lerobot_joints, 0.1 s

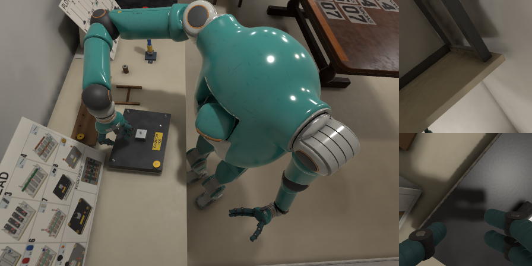R joints 68 59 -61 117 -103 90 63, 397 -178 860, -1 0 -100, -99 -13 1, 35, tips 0 -27 145, 12 26 147, -12 26 146. L joints -11 4 36 25 -42 104 -107, 102 322 610, 97 -19 14, 7 81 58, 126, tips 0 75 145, 12 -74 147, -12 -74 147. Torso joints 470. Base. Camera 398 233 1544, -35 -36 -86, -84 53 12
{"right_j1.pos": 68.2, "right_j2.pos": 58.7, "right_j3.pos": -60.9, "right_j4.pos": 117.0, "right_j5.pos": -103.2, "right_j6.pos": 89.8, "right_j7.pos": 63.4, "right_grip.pos": 28, "right_thumb_x.pos": 0.0, "right_thumb_y.pos": -26.8, "right_thumb_z.pos": 145.3, "right_index_x.pos": 11.5, "right_index_y.pos": 25.9, "right_index_z.pos": 146.9, "right_middle_x.pos": -11.5, "right_middle_y.pos": 25.5, "right_middle_z.pos": 146.5, "left_j1.pos": -11.2, "left_j2.pos": 4.4, "left_j3.pos": 35.8, "left_j4.pos": 24.7, "left_j5.pos": -41.8, "left_j6.pos": 103.6, "left_j7.pos": -107.2, "left_grip.pos": 100, "left_thumb_x.pos": 0.0, "left_thumb_y.pos": 75.1, "left_thumb_z.pos": 145.4, "left_index_x.pos": 11.5, "left_index_y.pos": -74.1, "left_index_z.pos": 146.5, "left_middle_x.pos": -11.5, "left_middle_y.pos": -74.1, "left_middle_z.pos": 146.5, "t1.pos": 469.5, "forward.pos": 0.0, "left.pos": 0.0, "turn_left.pos": 0.0}

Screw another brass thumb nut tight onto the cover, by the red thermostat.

{"right_j1.pos": 67.5, "right_j2.pos": 63.0, "right_j3.pos": -60.4, "right_j4.pos": 113.8, "right_j5.pos": -102.0, "right_j6.pos": 87.4, "right_j7.pos": 47.1, "right_grip.pos": 28, "right_thumb_x.pos": 0.0, "right_thumb_y.pos": -26.9, "right_thumb_z.pos": 145.4, "right_index_x.pos": 11.5, "right_index_y.pos": 25.8, "right_index_z.pos": 147.0, "right_middle_x.pos": -11.5, "right_middle_y.pos": 25.4, "right_middle_z.pos": 146.5, "left_j1.pos": -11.2, "left_j2.pos": 4.4, "left_j3.pos": 35.8, "left_j4.pos": 24.7, "left_j5.pos": -41.8, "left_j6.pos": 103.6, "left_j7.pos": -107.2, "left_grip.pos": 100, "left_thumb_x.pos": 0.0, "left_thumb_y.pos": 75.1, "left_thumb_z.pos": 145.4, "left_index_x.pos": 11.5, "left_index_y.pos": -74.1, "left_index_z.pos": 146.5, "left_middle_x.pos": -11.5, "left_middle_y.pos": -74.1, "left_middle_z.pos": 146.5, "t1.pos": 469.5, "forward.pos": 0.0, "left.pos": 0.0, "turn_left.pos": 0.0}
